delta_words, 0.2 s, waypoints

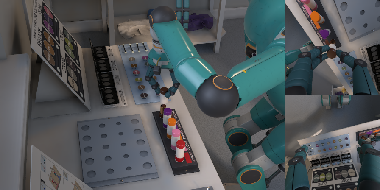R 126 561 1182, 0 100 0, 0 0 -100, 126, tips 0 -75 146, 12 74 147, -12 74 147. L 67 702 957, 4 100 -1, -94 4 33, 16, tips 0 17 146, 12 -16 146, -12 -16 146. Camera 816, 0 60 80, 100 0 0

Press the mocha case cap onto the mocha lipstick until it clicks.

L down 12 tipaway 0 close 16t500495498i500504499m500503499
